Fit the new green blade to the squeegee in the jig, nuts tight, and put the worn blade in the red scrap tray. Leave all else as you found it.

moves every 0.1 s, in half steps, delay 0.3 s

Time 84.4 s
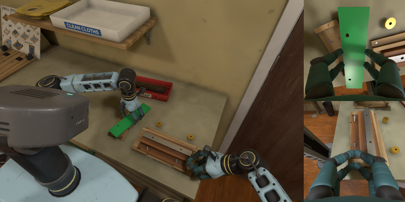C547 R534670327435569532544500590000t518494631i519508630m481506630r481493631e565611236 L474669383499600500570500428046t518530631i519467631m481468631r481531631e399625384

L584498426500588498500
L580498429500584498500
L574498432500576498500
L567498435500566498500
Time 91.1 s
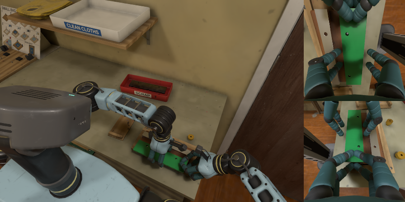C547 R528671327436570531544500590000t519493631i519506629m481505630r481492630e566611236 L505670338500600500454500411059t518537631i519462631m481462631r481538631e436623372

hold
hold
Ri500498500
hold
L494498501
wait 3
L490498502499500496500t500495500i500505500m500505500r500495500
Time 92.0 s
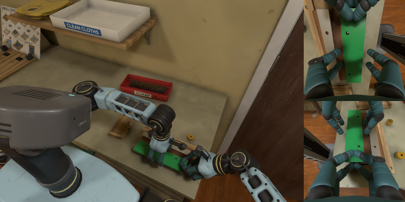C547 R528671327436570531544500590000t519493631i519506629m481505630r481492630e566611236 L504669338500600500454500411059t518537631i519462631m481462631r481538631e436623372

L485498504497500492500
L474498512494500487500t500495500i500505500m500505500r500495500
L462496518491500481500t500495500i500505500m500505500r500495500
L453496524488498476500t500495500i500505500m500505500r500495500
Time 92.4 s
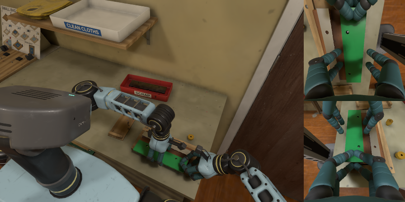C547 R528671327436570531544500590000t519493631i519506629m481505630r481492630e566611236 L504669338501600500455500411055t518535631i519464631m481464631r481536631e435623373

L449494524486498474500t500495500i500505500m500505500r500495500
L447494524485498472500t500494500i500505500m500505500r500495500
L445496525485500472500t500494500i500505500m500505500r500495500
L445496527485500472500t500494500i500505500m500506500r500495500
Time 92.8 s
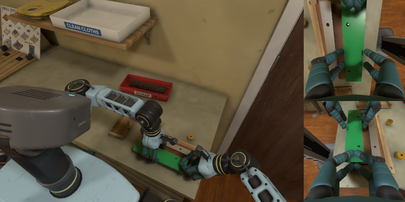C547 R528671327436570531544500590000t519493631i519506629m481505630r481492630e566611236 L499668341511599495455501411043t518529631i519469631m481470631r481530631e427625377

L445496527486500474500t500494500i500506500m500506500r500495500
L445496527486500474500t500494500i500506500m500506500r500495500
L445496527485500472500t500494500i500506500m500506500r500495500
L445498527485500472500t500494500i500506500m500506500r500495500
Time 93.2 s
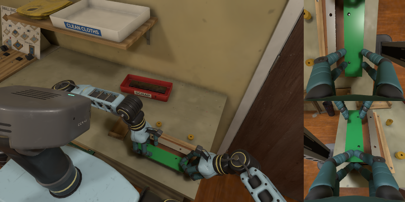C547 R528671327436570531544500590000t519493631i519506629m481505630r481492630e566611236 L491668344527596488455501410030t518522631i519475631m481476631r481525631e410630382

L447498526485500472500t500494500i500506500m500506500r500495500
L453504524486500474500t500494500i500506500m500506500r500495500
L458508519488500478500t501494500i500506500m500506500r500495500
L470516513489500481500t501494500i500506500m500506500r500495500
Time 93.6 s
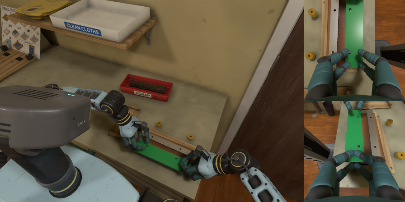C547 R528671327436570531544500590000t519493631i519506629m481505630r481492630e566611236 L484667348541589480456501410016t518514631i519482631m481483631r481519631e392635383

L481522507492500485500t500495500i500506500m500506500r500495500
L490522504494500489500i500506500m500506500r500495500
Rm500497499 L498518500496500490500i500506500m500506500r500495500
L504512497r500495500
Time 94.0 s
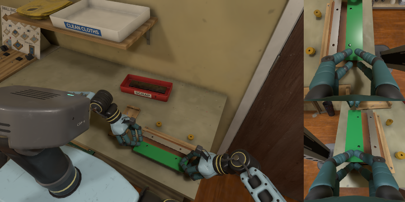C547 R528671327436570531544500590000t519493631i519506629m481505630r481492630e566611236 L478668351552582475456500410002t519507632i519489631m481489631r481513631e377638379

R490500504 L507508495i500504499r500495500
R490504504 L507508495t500497499m500503499r500499499
R492510503 L505510495t500496498i500507497m500505498r500496498
R490516504 L507516495
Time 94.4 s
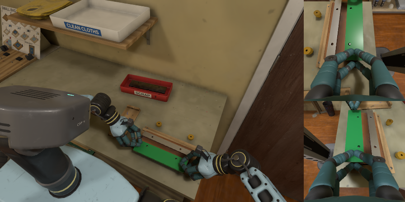C547 R528671327436570531544500590000t519493631i519506629m481505630r481492630e566611236 L479671351555579473456500410000t518506632i519492632m481495632r481509631e373641377

R490518504 L505518495t500496498m500505498r500495498
R490516502 L505516495t500495498i500507497
R490512502 L503512493m500505498
R490508502m500498499 L503508493498500498500
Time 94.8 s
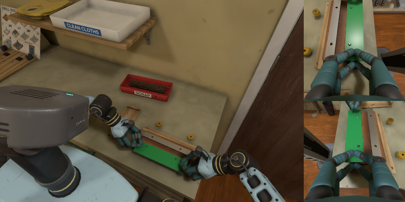C547 R528673327436570531544500590000t519493631i519506629m481505629r481492630e566611237 L479673351555579473456500410000t518505632i519493632m481496631r481509631e374642377

Lt500496498
hold
Lt500497498m500505498
Rm500498500 Li500506497
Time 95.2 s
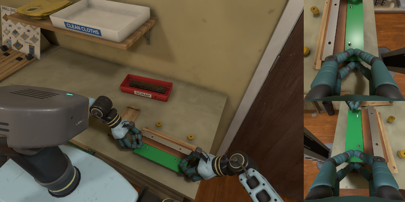C547 R528674327436570531544500590000t519493631i519506629m481505629r481493629e566612237 L479675351555579474456500410000t518505631i519493632m481496631r481509631e374642377

Rr500502500
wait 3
Lt500497498
R492500501r500501499 L503502495i500505497
R494500501 L501502496m500504498
R500498500m500499499 L498500500t500497499r500496498
R507496503500500500500 L495498507i500504498
R516492510499500496500 L495494521t500498499
R524488525496502490500 L502488538
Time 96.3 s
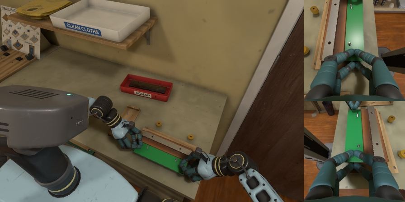C547 R528675327436570531544500590000t519493631i519506629m481505629r481492629e566612237 L479675351555579473456500410000t518506631i519493631m481496631r481508631e374642377

R527484540494502487500t500498501i500506502m500505502r500495502 L512484553
R529480554492502485500t500499501i500503502m500503502r500498502 L522480561500502500500
R525480559494502485500m500501501 L528482562
R519484554494502487500t500501500m500499501r500502501 L528484552
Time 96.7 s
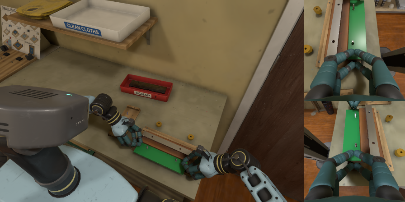C547 R531674329437572531544500590000t519493631i519506629m481506629r481492629e567613238 L479674355555579473456500410000t518506631i519493631m481496631r481508630e373642376

R507490543496502490500t500502500i500498500m500498500r500503500 L526490536
R496494529t500502500i500497500m500497500r500504500 L521494517
R491498518t500502498i500497498m500497498r500503498 L517498503
R489498510t500508496i500488494m500488494r500512494 L512498496
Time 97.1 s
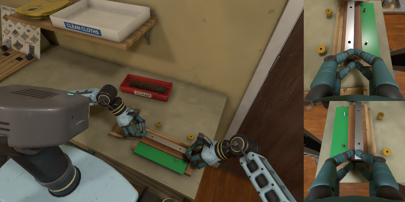C547 R535671338443577528545501589001t519492632i519509631m481508631r481490631e570620245 L483671364555579472455499411000t518506631i519493631m481496631r481508630e377641378

R490498504t500514492i500480488m500480488r500520488 L507498495
R492496501t500510495i500485492m500485492r500515492 L505496495t500498499m500503498r500497499
R490492502t500503499i500496498m500496498r500504498 L503492495
R492486501t500501500i500499499m500499499r500502499 L503486495
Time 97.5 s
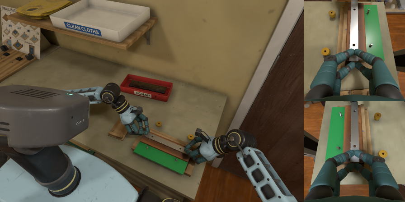C547 R534671341445579528545500589000t519495630i519506630m481505630r481494630e572624249 L486671365555579472455499411000t518506631i519493631m481496631r481509630e380641379

R492480501t500501500r500501500 L503480495r500497499
R492480499 L503480493
R492482499t500501499 L503482493i500503498
Rm500498500
